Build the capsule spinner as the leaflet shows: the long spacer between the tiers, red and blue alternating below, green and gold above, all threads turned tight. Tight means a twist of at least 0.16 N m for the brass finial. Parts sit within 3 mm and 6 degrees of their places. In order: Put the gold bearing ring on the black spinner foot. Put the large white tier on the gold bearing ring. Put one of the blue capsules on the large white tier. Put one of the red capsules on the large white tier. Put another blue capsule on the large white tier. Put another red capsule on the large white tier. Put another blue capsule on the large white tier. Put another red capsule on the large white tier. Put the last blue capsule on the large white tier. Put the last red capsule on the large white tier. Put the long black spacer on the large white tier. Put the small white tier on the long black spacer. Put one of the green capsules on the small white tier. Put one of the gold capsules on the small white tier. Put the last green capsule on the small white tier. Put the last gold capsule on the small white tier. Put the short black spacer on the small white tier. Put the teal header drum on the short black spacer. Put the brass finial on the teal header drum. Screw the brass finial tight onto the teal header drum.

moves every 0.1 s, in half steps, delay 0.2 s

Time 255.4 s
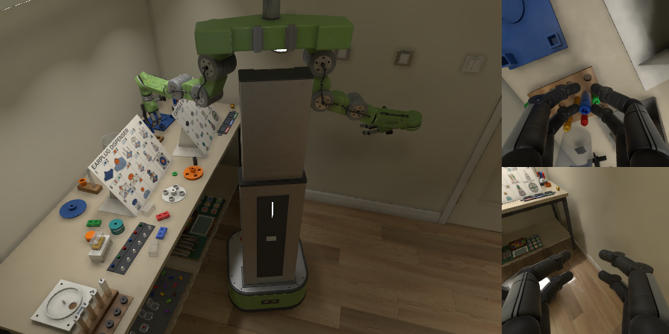C540 R651748627444554563575500566040t518472647i518528646m482528646r482472647e613690579 L362753654500600500574500432014t518515647i518485647m482484647r482516646e420676605

L440426459497506500500e462464491
L443426456500506500500e463456489
L444432451500506500500e464460485
L447440440500506500500m500505498r500494498e467466479
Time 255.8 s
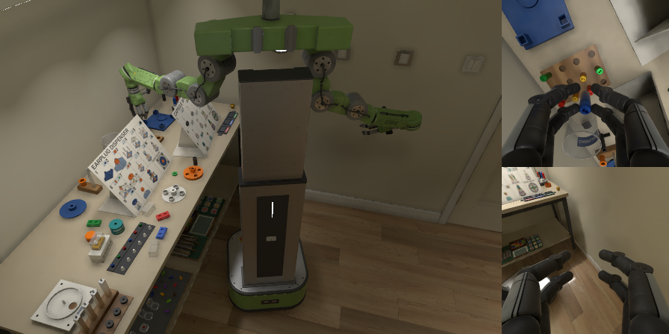C540 R651748627444554563575500566040t518472647i518528646m482528646r482472647e613690579 L350738645500600500571500429014t518515647i518485647m482484647r482516647e413669602

L452452426500508500500e473478471
L455458417500510500500e475484465
L456464413500510500500
L459466413500510500500m500506498r500493498
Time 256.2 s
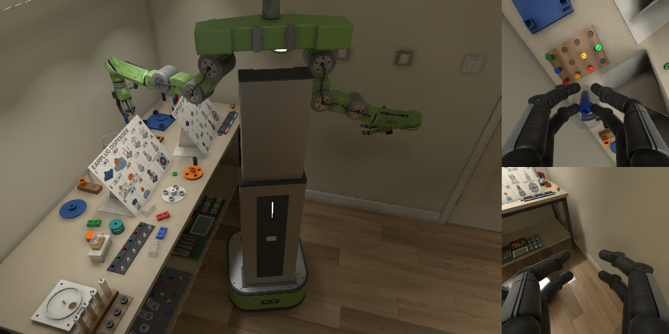C540 R651748627444554563575500566040t518472647i518528646m482528646r482472647e614690579 L339726632500600501567500426014t518515647i518485647m482484646r482516647e407664596

L459468413497510500500
L463472426497508500500
L474478444500506500500
L485486466
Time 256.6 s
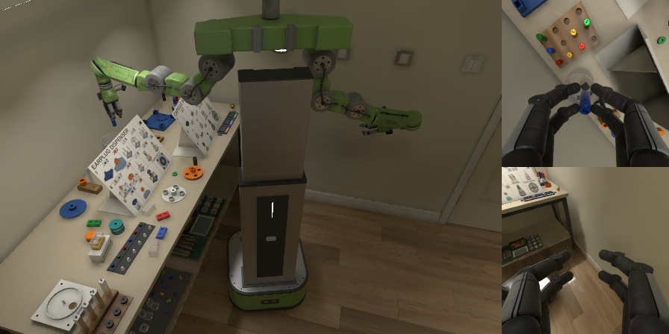C540 R651748627444554563575500566040t518472647i518528646m482528646r482472647e613690579 L330720614501600500561500421014t518515647i518485647m482484646r482516647e402660589

Lm500506499
Lr500493498
hold
Lm500507498r500493498
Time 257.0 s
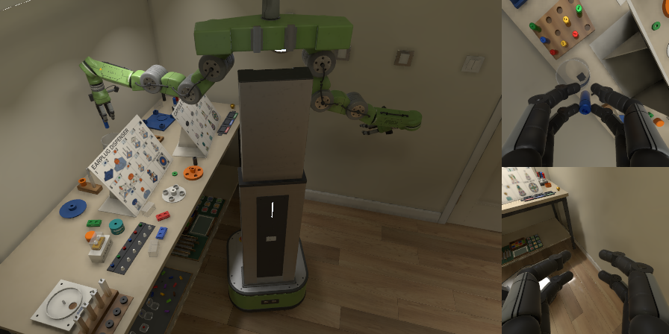C540 R651748626444554563575500566040t518472647i518528646m482528646r482472647e613690579 L327718609501600501560500420014t518515647i518485647m482484647r482516647e401659587

hold
hold
Lm500508497 B505501493
B515501482
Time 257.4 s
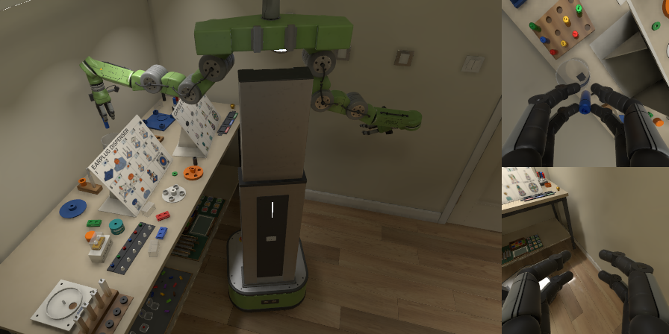C540 R651748627444554563575500566040t518472647i518528646m482528646r482472647e613690579 L327718609501600500560500420014t518515647i518485647m482484647r482516647e401659587

B528502468
B538502456
B546503445
Lm500508497 B552502438
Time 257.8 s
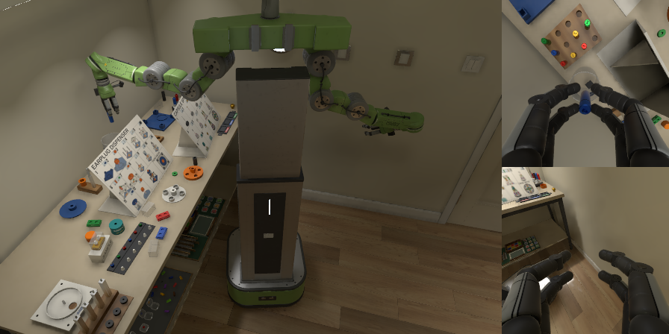C540 R655748624450553568580499560040t518472647i518528646m482528646r482472647e614690581 L331717632501600501553501415014t518515647i518485647m482484647r482516647e403659606

Lr500492497 B557502434
B557502433
B555503434
B551502439
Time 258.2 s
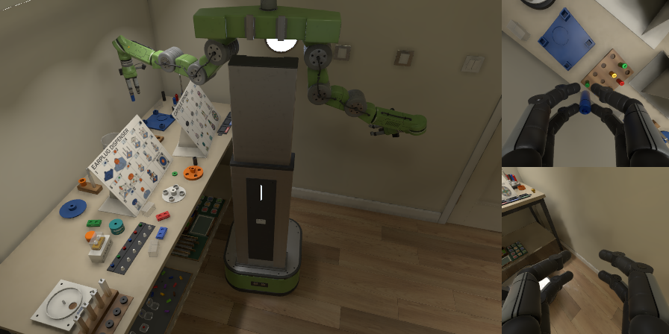C540 R665748622463554576590500544040t518472647i518528646m482528646r482472647e616690586 L348718690501600500537500407014t518515647i518485647m482484647r482516647e413659649

B545502446
B537502456
B527502468
B516501482
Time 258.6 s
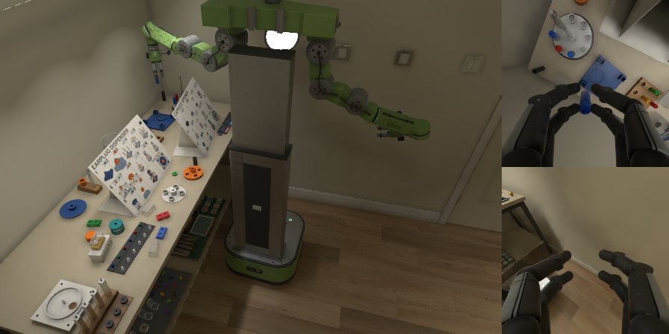C540 R673748617476554581596500529040t518472647i518528646m482528646r482472647e619690589 L371718735501600500521499402014t518515647i518485647m482484647r482516647e428659684

L497496491
Lm500509497
hold
hold
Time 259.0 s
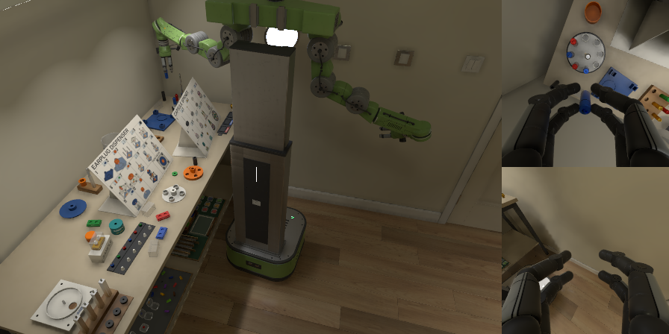C540 R674748616478554581597500526040t518472647i518528646m482528646r482472647e619690589 L376718743501600500518500402014t518515647i518485647m482484647r482516647e432659690

Lm500509496
hold
Lr500491496
hold
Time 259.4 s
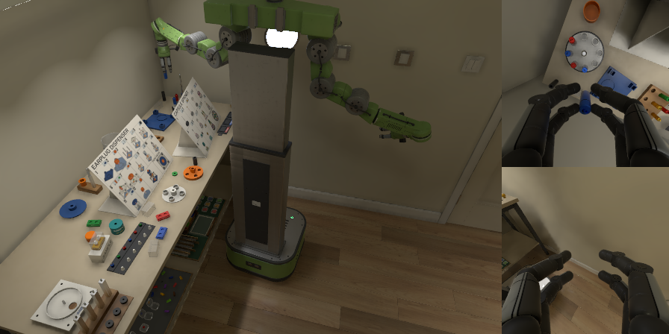C540 R674748616478554581597500526040t518472647i518528646m482528646r482472647e619690590 L376718743501600500518500402014t518515647i518485647m482485646r482516647e432659691

hold
hold
Lm500509497r500491497
hold
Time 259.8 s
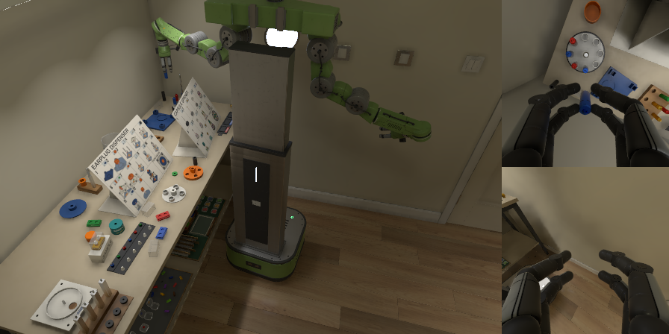C540 R674748616478554581597500526040t518472647i518528646m482528646r482472647e619690590 L376718743501600500518500402014t518515647i518485647m482485646r482516646e432659691

hold
L515498513e506506506
L531498527500502500500e515512513
L553498544500504500500m500509498r500490497e526512523
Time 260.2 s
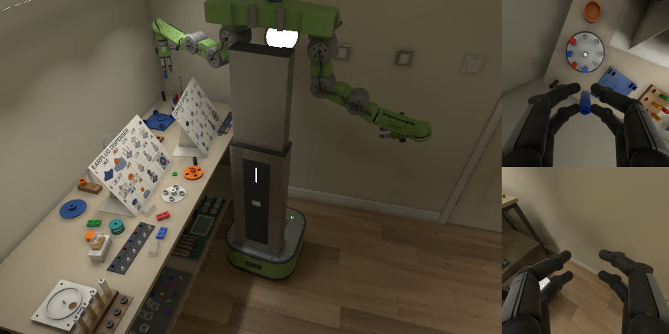C540 R674748616478554581597500526040t518472647i518528646m482528646r482472647e619690590 L376717744501600500518500402014t518515647i518485647m482485646r482516646e432659691

L569496560500506500500e533504529
L578498569500506500500
L580502566500508500500
L572520544502508501500
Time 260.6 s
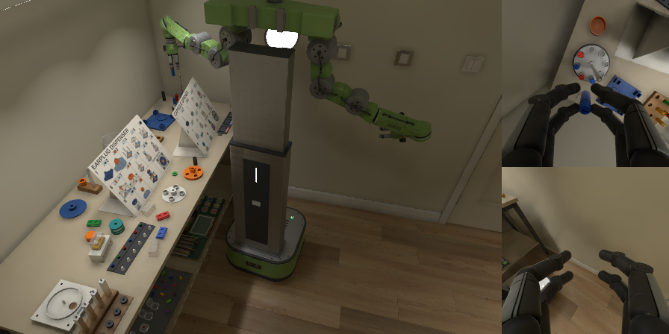C540 R674748616478554581597500526040t518472647i518528646m482528646r482472647e619690590 L389717755500600500515500401014t518515647i518485647m482484647r482515647e439661697

L562542518502510501500
L552568487500512500500m500510496
L544582468500512500500
L534594459501512498500
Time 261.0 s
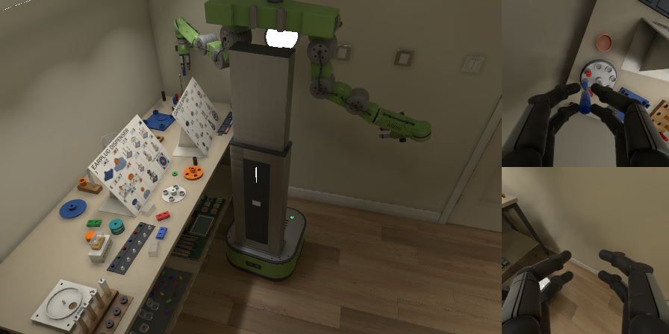C540 R674748616478554581597500526040t518472647i518528646m482528646r482472647e619690590 L403726761500600500508500400014t518515647i518485647m482484647r482515647e447667697

L525598462501510498500
L518600464500510500500
L513598466500508500500
L507578471502506501500
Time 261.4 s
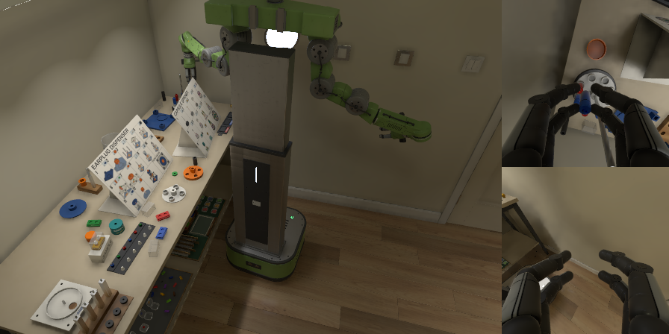C540 R674748616478554581597500526040t518472647i518528646m482528646r482472647e619690590 L409746753500600500500500400014t518515647i518485647m482485647r482516647e452681690

L504554480502504501500
L502528488
L500510494
L499502496
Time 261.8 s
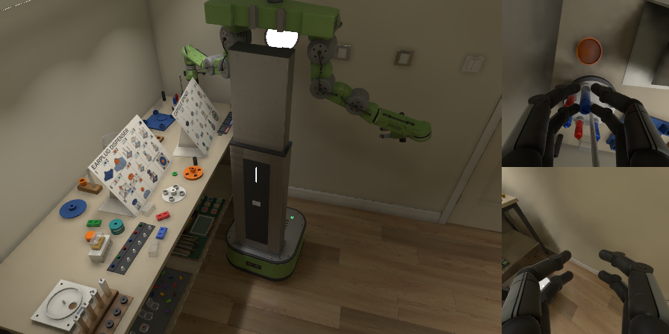C540 R674748616478554581597500526040t518472647i518528646m482528646r482472647e619690590 L410758749500600500497500400014t518515647i518485647m482485647r482516647e454688686

hold
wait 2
Lm500510496r500489496
L500500500
L502504501
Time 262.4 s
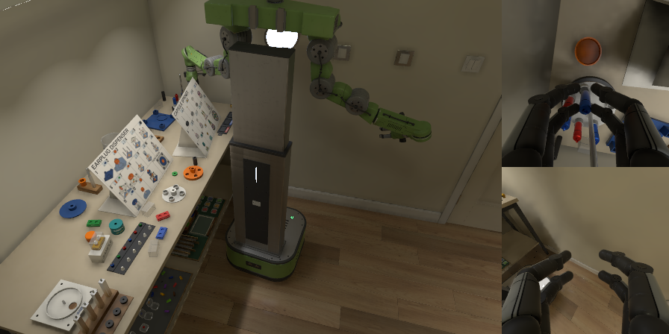C540 R674748616478554581597500526040t518472647i518528646m482528646r482472647e619690590 L410759749500600500497500400014t518515647i518485647m482485647r482516647e454688686

L502508501
L502512501
L500514500
L498516499
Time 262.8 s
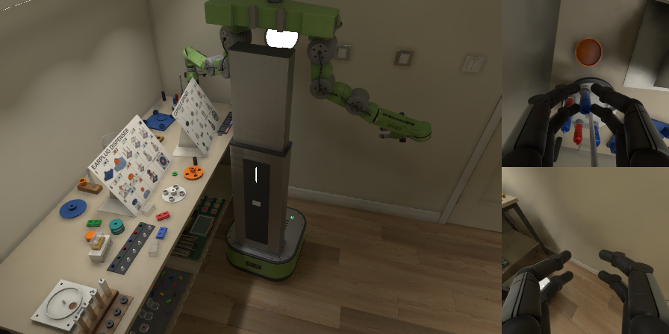C540 R674748616478554581597500526040t518472647i518528646m482528646r482472647e619690590 L410760749500600500497500400014t518515647i518485647m482485647r482516647e454688686

L498516499t500495500i500505500m500503499r500497499
L500518500m500501500r500499500
L500516500t500495500i500505500m500501500
L497508501t500495500i500505500m500501500r500499500
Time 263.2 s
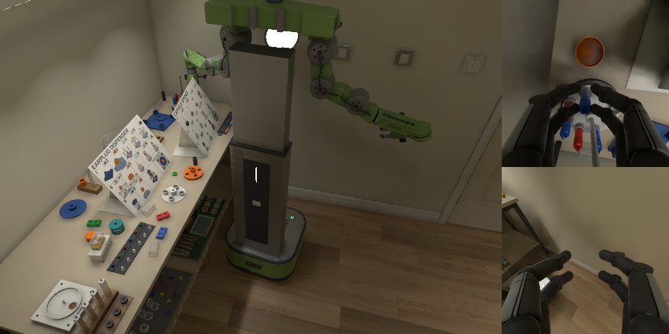C540 R674748616478554581597500526040t518472647i518528646m482528646r482472647e619690590 L410764749500600500497500400008t518512647i518488647m482484647r482516647e454689687

L496502507500502500500t500495500i500505500
L492500518t500495500i500505500
L488500524500502500500t500499500i500501500m500503499r500497499
L486498525t500497498i500506497m500509497r500491497
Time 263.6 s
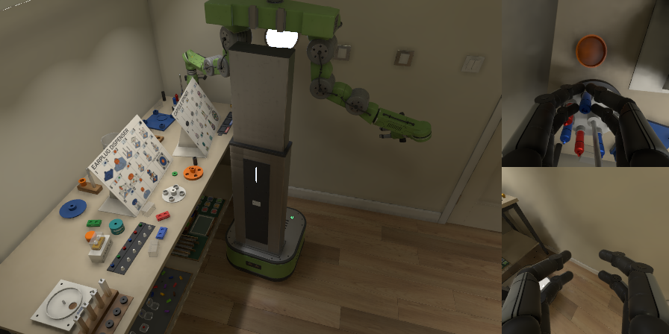C540 R674748616478554581597500526040t518472647i518528646m482528646r482472647e619690590 L410766751500600500496500400000t518506647i518492647m482483647r482517647e452688689

L486498518502502501500t500492495i500513493m500516494r500484494
L490498511502502501500t500488493i500519489m500522490r500478490
L494498504t500491495i500515492m500519492r500481492
Lt500501498i500503497m500509496r500491496
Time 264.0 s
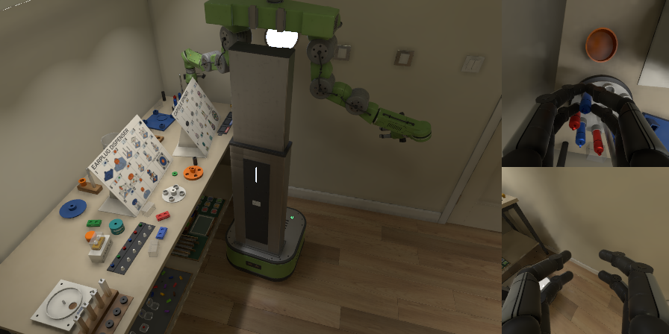C540 R674748616478554581597500526040t518472647i518528646m482528646r482472647e619690590 L407766756500600500495500400000t518505646i518494646m482485647r482515647e449685694

Lt500514500i500488500m500497499r500502499
Lt500517501i500482502m500493500r500506500
Li500484502m500493500r500507500
Lm500494500
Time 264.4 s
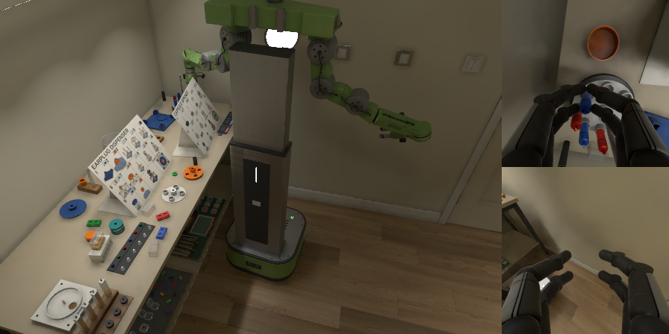C540 R674748616478554581597500526040t518472647i518528646m482528646r482472647e619690590 L407765756500600500495500400013t518516645i518487645m482482646r482518646e449684694

Lm500498500r500503500
Lt500500501r500501500
Lt500499500r500499500
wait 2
L499490497
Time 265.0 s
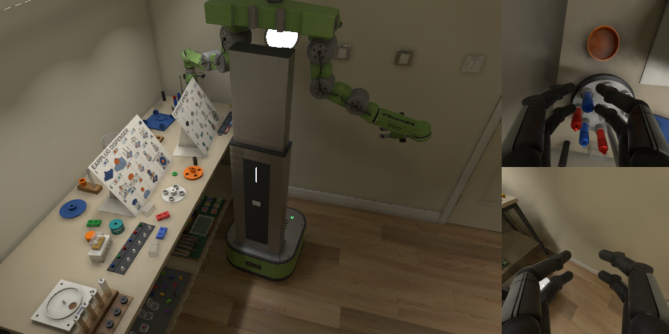C540 R674748616478554581597500526040t518472647i518528646m482528646r482472647e619690590 L407765756500600501495500400028t518522646i518478646m482478646r482522647e449684694

L499478497
L499456497
L499436496
L499418485e507488485
L496408473e504490480
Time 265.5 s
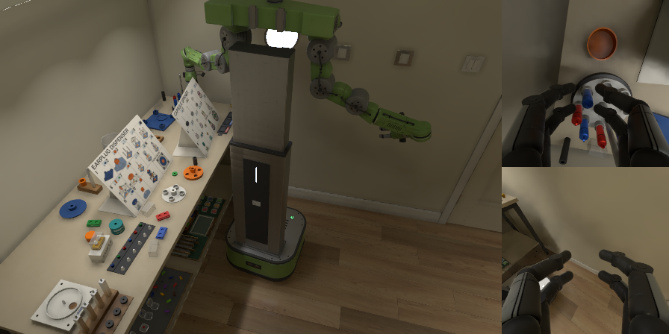C540 R674748616478554581597500526040t518472647i518528646m482528646r482472647e619690590 L407759756500600501495501400028t518522646i518478646m482478646r482522646e450683692

L493404464
L491402457
L489402455
L488402452
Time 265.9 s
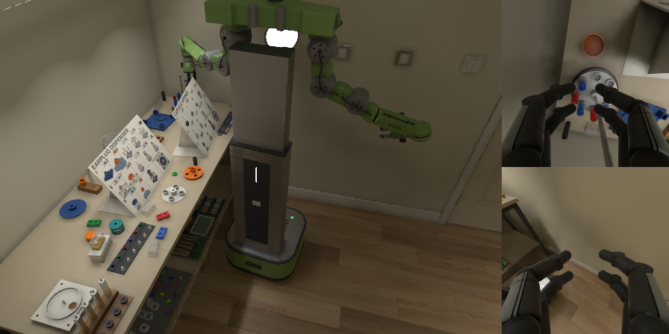C540 R674748616478554581597500526040t518472647i518528646m482528646r482472647e619690590 L406741751499600501495501400028t518522646i518477646m482478646r482522646e452681687

L481414450
L471432447496498499500
L452464440496496499500
L435494435499492497500
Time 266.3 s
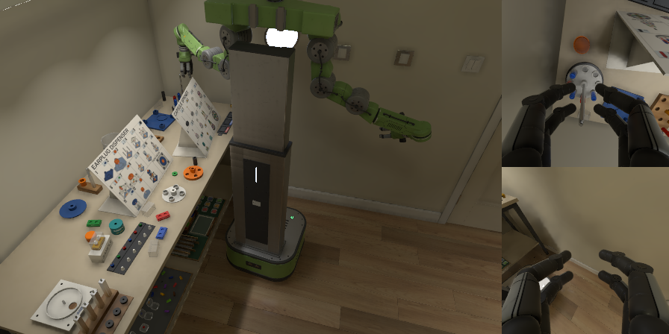C540 R674748616478554581597500526040t518472647i518528646m482528646r482472647e619690590 L403722741499600501495501400028t518522646i518477646m482478646r482522646e451674682

L424524437499488497500
L423544446498484499500
L422558454499480502500
L423564458499478502500
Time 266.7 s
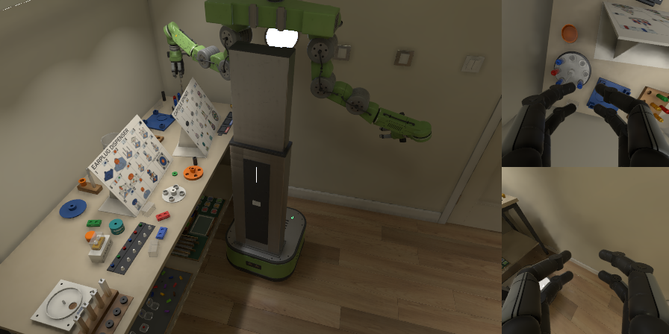C540 R674748616478554581597500526040t518472647i518528646m482528646r482472647e620690590 L390722729501600500501500400028t518522646i518477646m482478646r482522646e445674678

L424566461499476502500
L424566461501476503500
L425566459501476503500
L427562460501478503500
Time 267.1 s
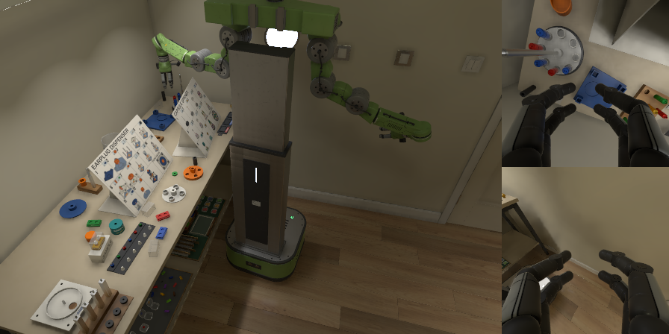C540 R674748616478554581597500526040t518472647i518528646m482528646r482472647e620690590 L374735720501600500517499401028t518522646i518477646m482478646r482522646e435677676

L441550468501482503500
L459534478501488503500
L480516489
L495504496
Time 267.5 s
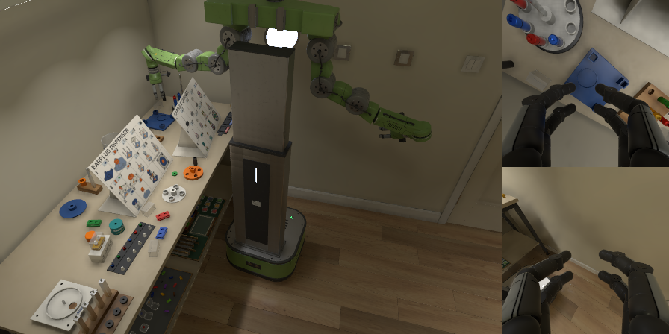C540 R674748616478554582597500526040t518472647i518528646m482528646r482472647e620690590 L361747713501600500531500405028t518522646i518477646m482478646r482522646e426676675

hold
L502498501499500502500
hold
B500500501
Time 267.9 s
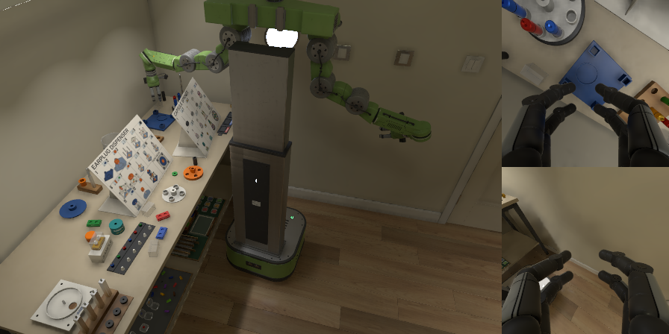C540 R674748616478554581597500526040t518472647i518528646m482528646r482472647e619690590 L359748712500600500532500405028t518522646i518477646m482478646r482522646e426676675

B495498511
B486494528
B477491546
B472489555
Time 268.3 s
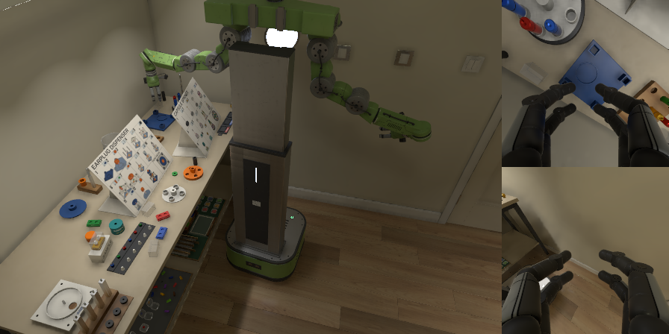C540 R674748618476554581596500528040t518472647i518528646m482528646r482472647e620690590 L357749708500600499534500406028t518522646i518477646m482478646r482522646e424676669

B471488555
B476490546
B485494530
hold
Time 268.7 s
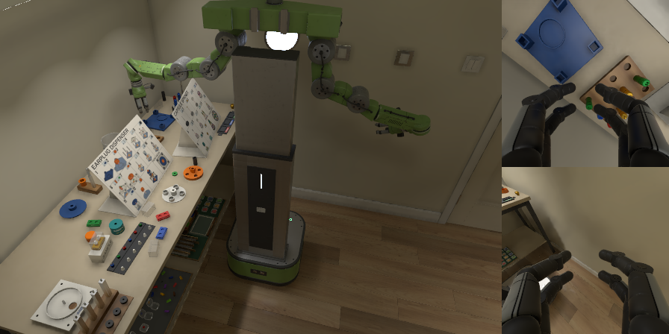C540 R670748627465554577591499542040t518472647i518528646m482528646r482472647e622690593 L344749669500600500548500412028t518522646i518477646m482478646r482522646e416676642

hold
hold
hold
hold
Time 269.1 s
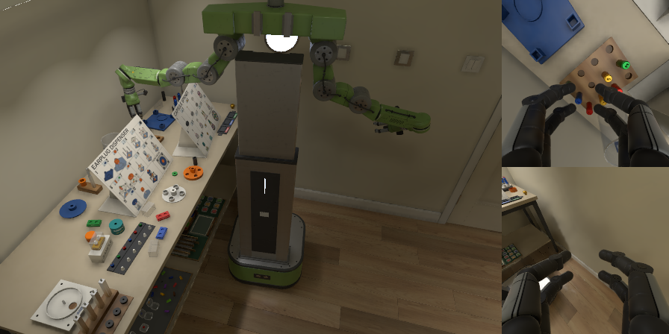C540 R670748631462554575589500545040t518472647i518528646m482528646r482472647e622690594 L342748661500600500551500414028t518522646i518477646m482478646r482522646e415676638

hold
hold
hold
hold
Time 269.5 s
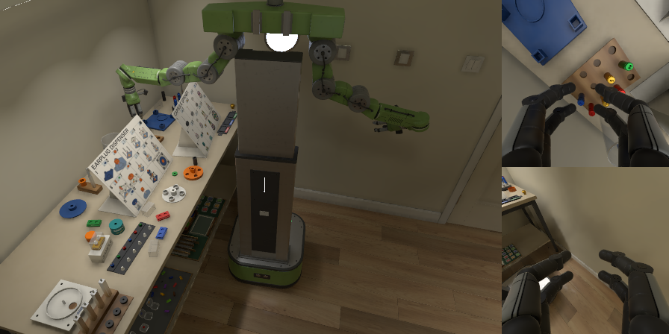C540 R670748630462554575589500545040t518472647i518528646m482528646r482472647e622690594 L342748661500600500551500414028t518522646i518477646m482478646r482522646e415676638

hold
L502508485500494500500
L503516463500486500500
L508530433500474500500
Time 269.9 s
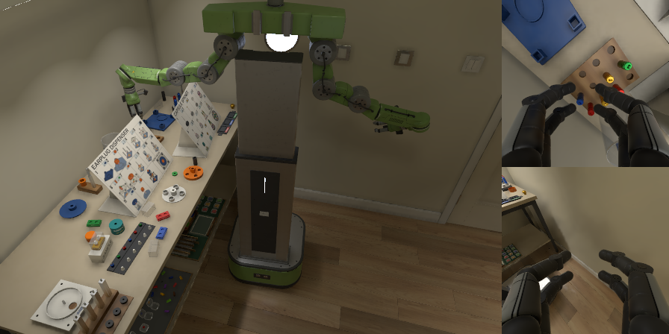C540 R670748631462554575589500545040t518472647i518528646m482528646r482472647e622690594 L342749661500600500551500414028t518522646i518477646m482478646r482522646e415677638

L507536414500466500500
L510544405500464500500
L509542408500464500500
L507534428500470500500
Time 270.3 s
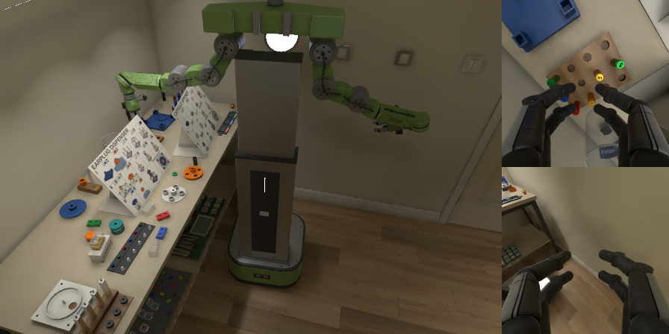C540 R670748630462554575589500545040t518472647i518528646m482528646r482472647e622690594 L343755647500600500567500425028t518522646i518477646m482478646r482522646e418682630

L504522449499480502500
L504514472499490502500
L501506489
L501500498
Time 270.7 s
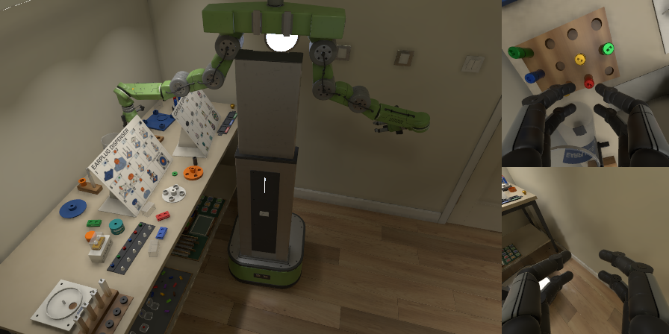C540 R670748630462554575589500545040t518472647i518528646m482528646r482472647e622690594 L345762633500600500579500439028t518522646i518477646m482478646r482522646e420685625

hold
hold
hold
hold
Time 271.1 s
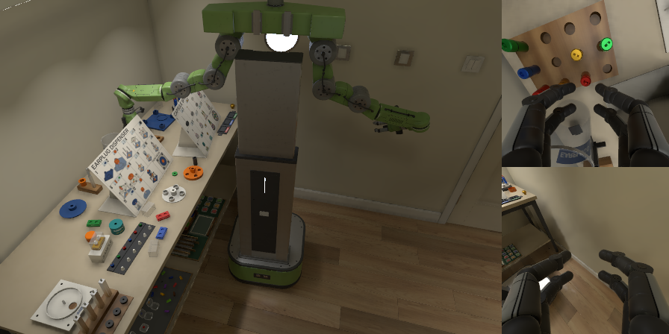C540 R670748630462554575589500545040t518472647i518528646m482528646r482472647e622690594 L345762633500600500580500440028t518522646i518477646m482478646r482522646e420685625

hold
L502500501
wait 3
L500506500
L501512498
L501524498
L499530497500500500500
L499532497
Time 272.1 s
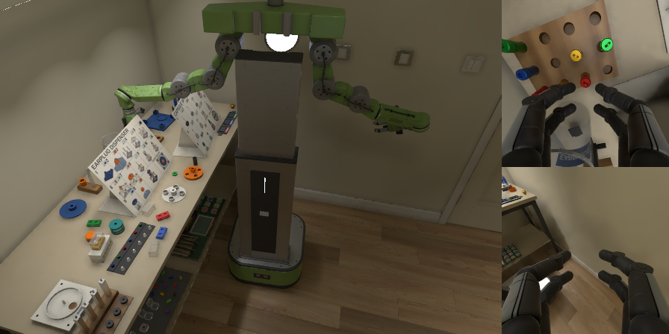C540 R670748630462554575589500545040t518472647i518528646m482528646r482472647e622690594 L345764633500600500580500440028t518522646i518477646m482478646r482522646e420686625

L500528500
L502520501
L500510500
L500504500
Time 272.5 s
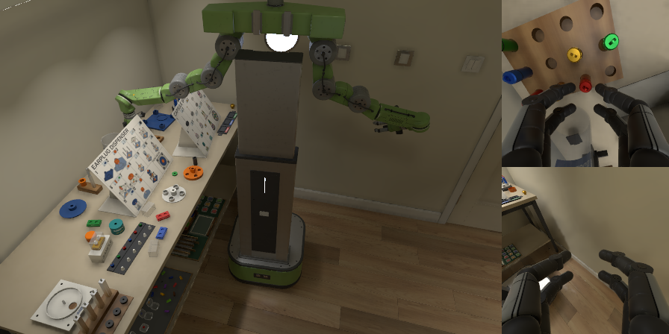C540 R670748630462554575589500545040t518472647i518528646m482528646r482472647e622690594 L345771632500600500580500440028t518522646i518477646m482478646r482522646e418686625

hold
hold
Lt500498500i500502500m500502500r500497500
Lt500496500i500505500m500504500r500495500
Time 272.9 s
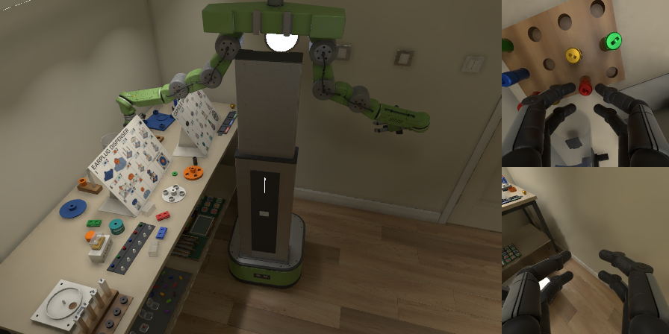C540 R670748630462554575589500545040t518472647i518528646m482528646r482472647e622690594 L345772632500600500580500440028t518522646i518477646m482478646r482522646e418686625

Lt500496500
Lt500496500i500505500m500504500r500496500
Lt500499500i500501500m500501500r500499500
Lt500494498i500509497m500509497r500491497
Lt500487495i500519492m500519493r500480492
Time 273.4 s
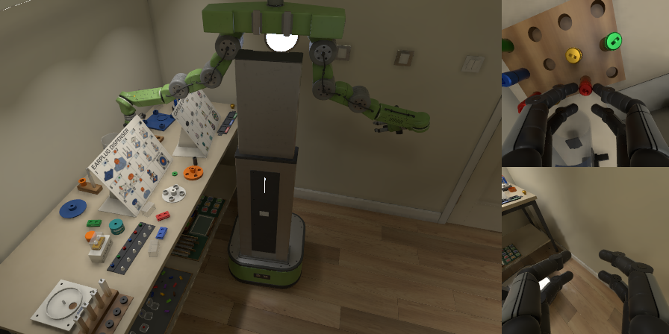C540 R670748630462554575589500545040t518472647i518528646m482528646r482472647e622690594 L345772632500600500580500440018t518517646i518482646m482482646r482517647e418686625

Lt500481492i500527487m500526488r500473487
Lt500483493i500524489m500518491r500481491
Lt500485494i500521491m500511495r500489495
Lt500488495i500517493m500507497r500493497
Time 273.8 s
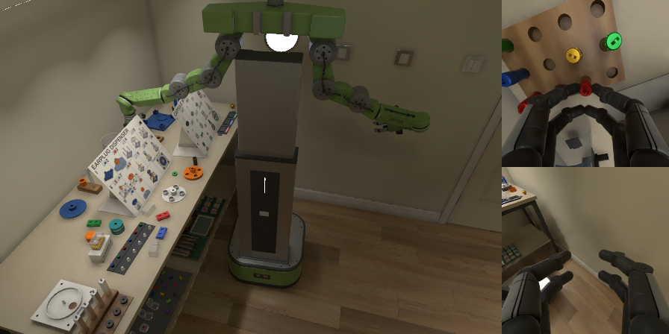C540 R670748630462554575589500545040t518472647i518528646m482528646r482472647e622690594 L345772632500600500580500440013t518515646i518485645m482494642r482504642e418686625

Lt500490497i500514496m500504499r500496499
Lt500492497i500511496m500502499r500498499
L500498500t500494498i500509497m500500501r500501500
L500494500t500496498i500507498m500498501r500503501
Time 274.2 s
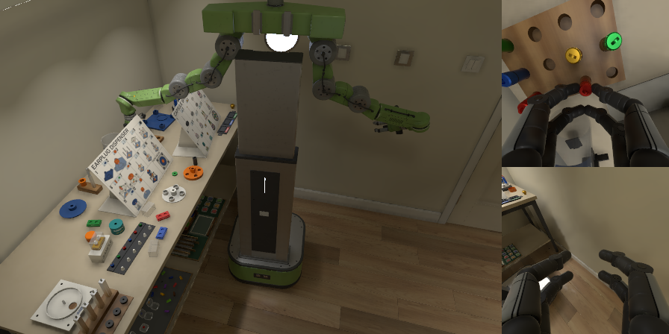C540 R670748630462554575589500545040t518472647i518528646m482528646r482472647e622690594 L345772632500600500580500440014t518515646i518484646m482493643r482505643e418686625

L501488498t500497499i500505499m500496502r500504502
L501474498t500497499i500504499m500495501r500504502
L500460500500496500500i500503499r500504502
L496450507500490500500t500498499m500497501
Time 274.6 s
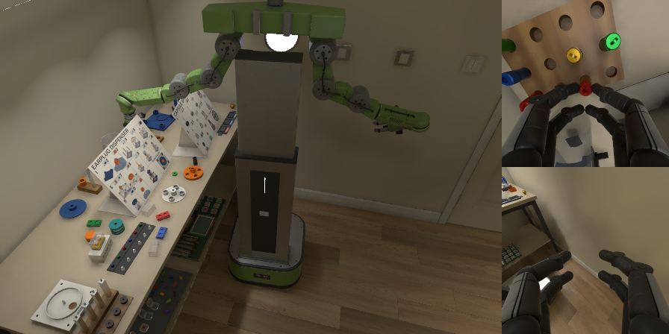C540 R670748630462554575589500545040t518472647i518528646m482528646r482472647e622690594 L345769632500600500580500440016t518516646i518484647m482489645r482509645e419686625

L494446515500482500500
L492446523501472498500t500497499i500505498m500501500r500499499
L489448528501464498500t500496499i500506498m500502499r500498499
L487448532500462500500t500495499i500507498m500504499r500497499
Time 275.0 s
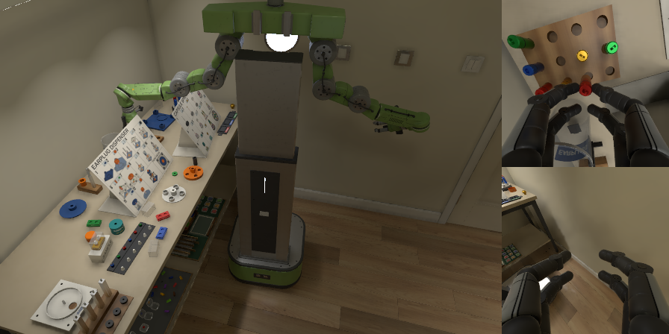C540 R670748630462554575589500545040t518472647i518528646m482528646r482472647e622690594 L344759635500600500587500450016t518516646i518484647m482487645r482511646e419683626

L487450532500462500500t500494498i500508497r500497499
L488450533500462500500
L488448533501462498500t500496498i500506498m500499500r500499500
L488448533501462498500t500497499i500505499m500498501r500502501e484466516
